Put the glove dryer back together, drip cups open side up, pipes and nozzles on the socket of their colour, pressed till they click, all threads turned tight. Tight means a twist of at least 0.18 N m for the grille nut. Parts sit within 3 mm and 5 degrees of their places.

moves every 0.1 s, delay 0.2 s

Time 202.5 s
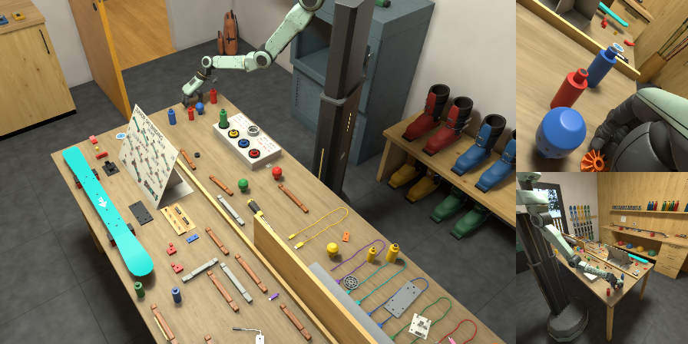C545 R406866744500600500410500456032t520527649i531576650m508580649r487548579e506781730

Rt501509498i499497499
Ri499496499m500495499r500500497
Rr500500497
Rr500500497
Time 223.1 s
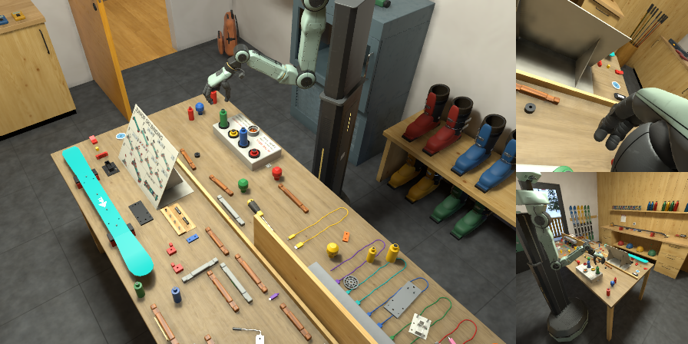C545 R445818695500600499401500486056t519519649i531593650m508594650r487548579e552796709

R487512550
R490514550
R492516550
R493516550
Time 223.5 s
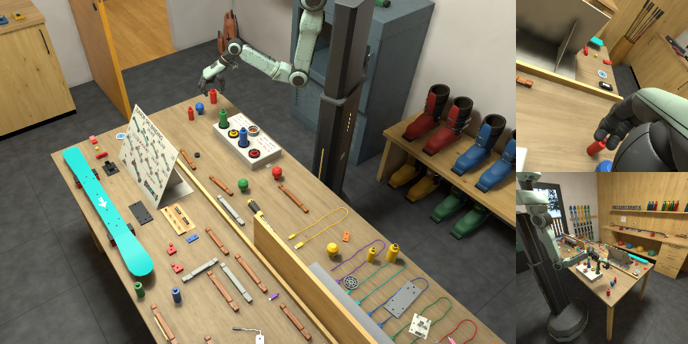C545 R439822718500600499401500486056t519519649i531593650m508594650r487548579e546796711

R493516550
R492517550
R493517549
R493516547
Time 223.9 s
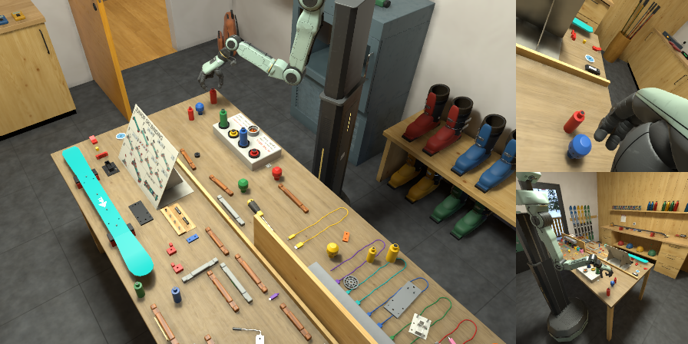C545 R435830740500600499401500486056t519519649i531593650m508594650r487548579e539795717

R495519533
R498522515
R500516503
R500506500
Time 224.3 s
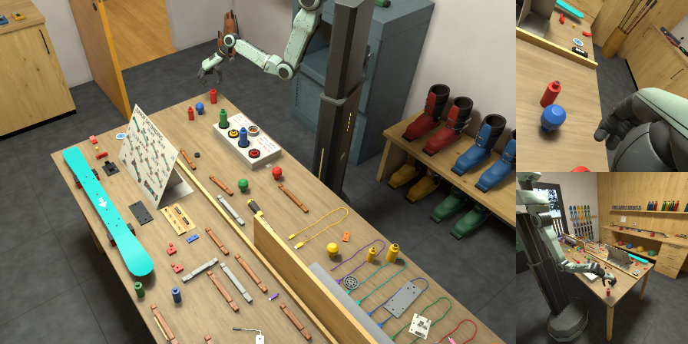C545 R433839758500600499401500486056t519519649i531593650m508594650r487548579e534793722

hold
hold
R501507500
R502514499t500503500i500499500m500498500
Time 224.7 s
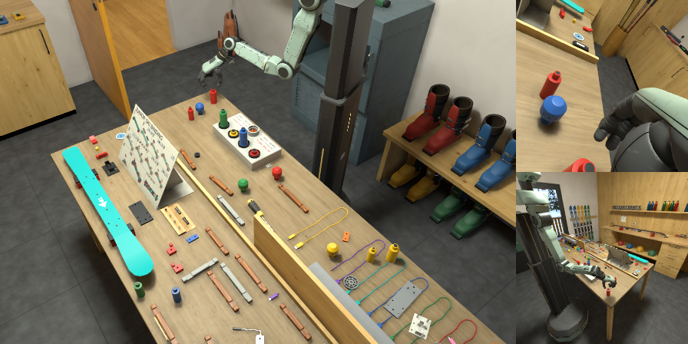C545 R433841758500600500401500486056t519519649i531593650m508594650r487548579e535793722

R502521499t500506500i500495500m500495500
R501524500m500495500
R500522500t500505500i500495500m500495500
R500517500t500504500i500496500m500495500
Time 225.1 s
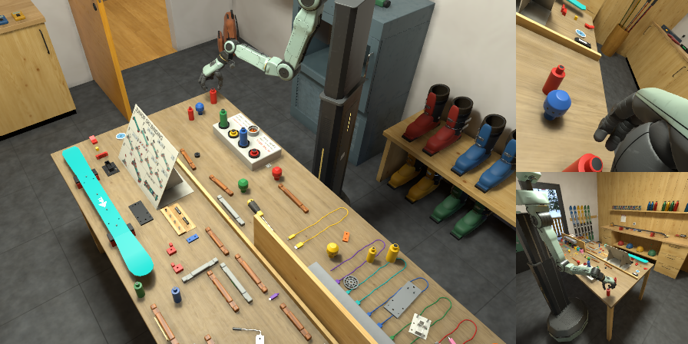C545 R434849758500600500401500486049t519522649i531590650m508590650r487548579e536793722

R500509500t500504500i500496500m500495500
Rt500504500i500496500m500495500
Rt500504500i500496500m500495500
Rt500505500i500496500m500495500
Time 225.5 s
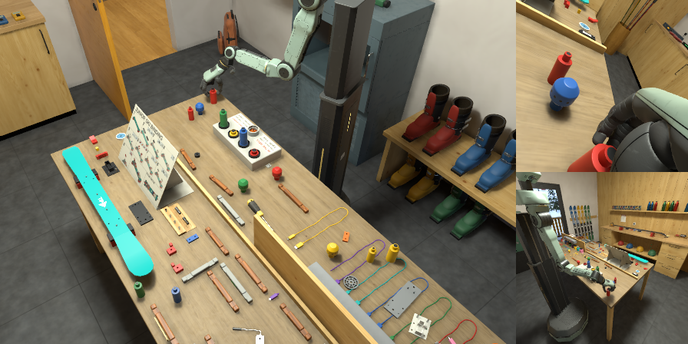C545 R433855758500600500401500486038t519527649i531585650m508584650r487548579e535793722

Rt500505500i500496500m500495500
Rt500500499i500496500m500500499
Rt500504499i499500500m500498499
Rt501510497i499498499m500496498r500500498
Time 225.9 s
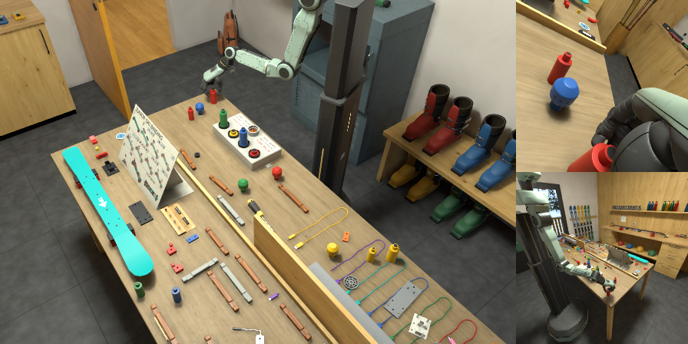C545 R433855758500600500401500486032t520529649i531581650m508580651r487548579e536793722

Rt501515497i499496499m500493498r500500496
Rt501514497i499494499
Rr500500496
Rr500500497
